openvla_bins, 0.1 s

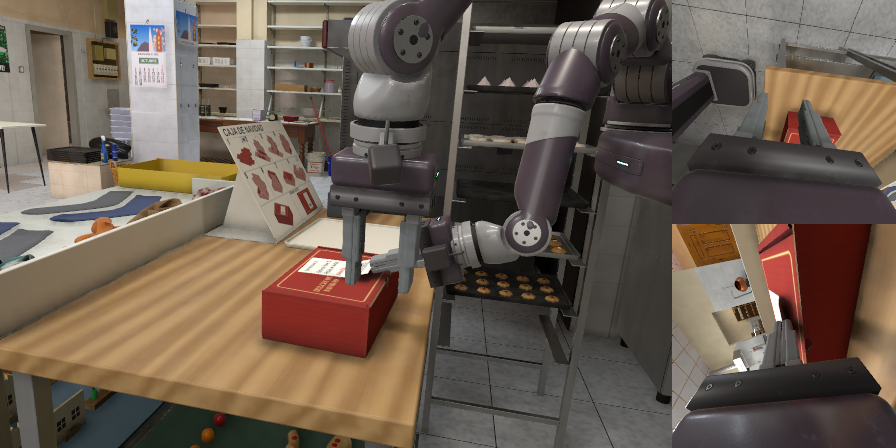R 69 62 795, -92 22 33, 28 95 15, 0. L 44 50 512, -3 94 33, -95 -12 27, 43. Base. Camera 347, 4 -97 -25

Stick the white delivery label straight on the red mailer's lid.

128 127 127 128 129 128 0 128 128 128 128 128 128 118 128 128 128
